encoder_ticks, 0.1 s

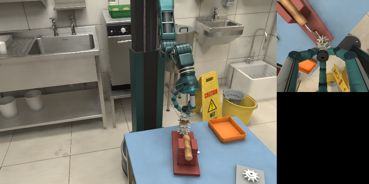R joints 18 29 86 8 -75 169, 595 -146 1029, 0 0 -100, -99 10 0, 28, tips 0 -23 153, 20 11 153, -19 11 153. Torso joints 830. Base. Camera 1274 -640 1591, -80 33 -50, 39 92 -2
2253,2382,3026,2142,1193,3966,28,0,-23,153,20,11,153,-19,11,153,830,0,0,2048

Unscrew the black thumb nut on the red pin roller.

2254,2384,3024,2144,1193,3963,12,0,-16,150,12,6,149,-10,6,149,830,0,0,2048
